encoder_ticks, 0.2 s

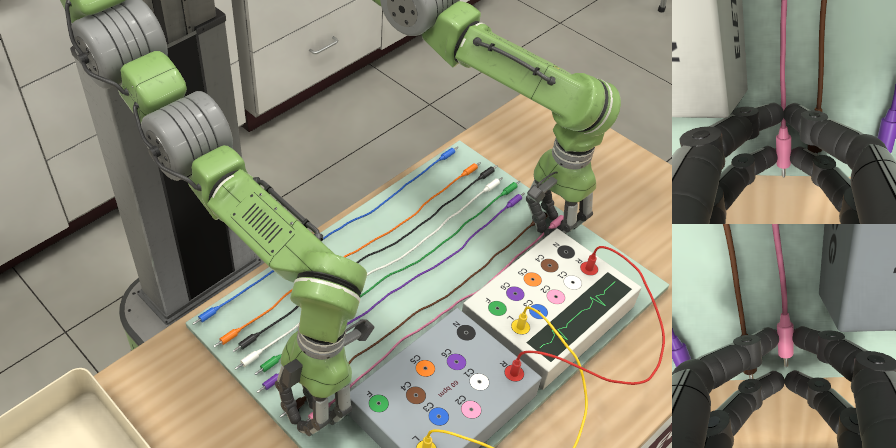R joints 3 40 18 35 27 -112 33, 657 -271 32, 1 -17 -99, 100 -1 1, 9, tips 19 -11 147, 18 14 148, -18 8 147, -18 -8 147. L joints 6 40 25 22 34 -106 27, 658 258 28, 0 -1 -100, -100 1 0, 0, tips 18 7 148, 18 -8 147, -18 -12 147, -18 13 147. Torso joints 787. Base. Camera 1128 -628 1082, -50 44 -75, 67 75 -1
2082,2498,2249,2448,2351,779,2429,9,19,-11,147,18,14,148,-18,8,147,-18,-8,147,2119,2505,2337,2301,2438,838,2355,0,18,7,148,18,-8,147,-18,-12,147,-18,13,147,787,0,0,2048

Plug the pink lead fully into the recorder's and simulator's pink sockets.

2081,2504,2241,2440,2346,783,2427,0,18,-5,144,18,5,144,-18,3,144,-18,-3,144,2121,2511,2326,2298,2438,847,2348,0,18,0,146,18,-1,146,-18,-12,146,-18,12,147,787,0,0,2048
